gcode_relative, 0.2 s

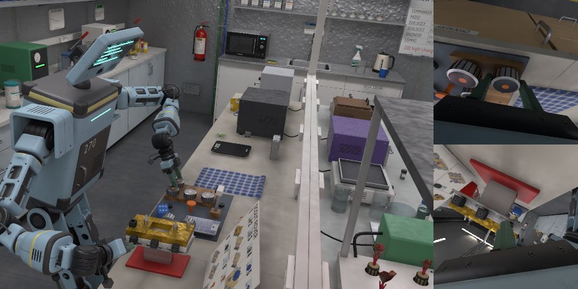R 406 -394 114, 28 91 -32, -77 0 -64, 0. L 385 228 48, 42 -2 -91, 7 100 1, 58. Base. Camera 846 -1487 953, -16 92 -37, 98 20 9

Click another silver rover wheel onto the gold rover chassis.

T2 G91 G1 X0.0 Y0.0 Z0.0 A0.0 B0.0 C0.0 S44.3
